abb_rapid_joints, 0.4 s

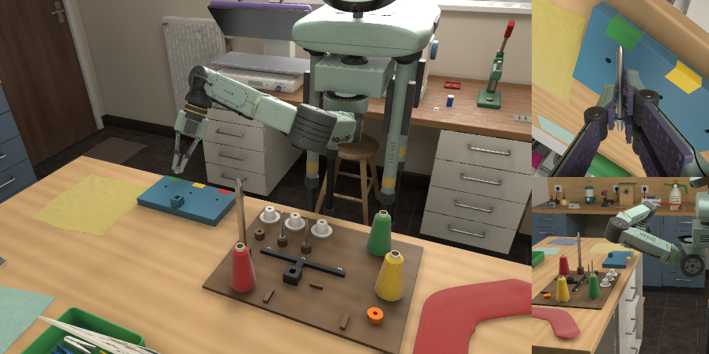R joints -8 111 75 116 95 95 39, 573 -375 987, 48 -17 -86, -41 82 -39, 6. Torso joints 603. Base. Camera 1388 294 1576, -76 -37 -53, -42 91 -3
MoveAbsJ [-7.6,111.2,74.6,116.1,95.2,94.6,39.4], vmax, fine, tool0;
g_MoveTo 6.1;
Set_torso [602.9];
Set_base [0.0,0.0,0.0];

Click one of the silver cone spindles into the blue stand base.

MoveAbsJ [-6.9,112.5,77.5,123.4,108.6,95.0,1.7], vmax, fine, tool0;
g_MoveTo 0.0;
Set_base [0.0,-0.2,0.0];
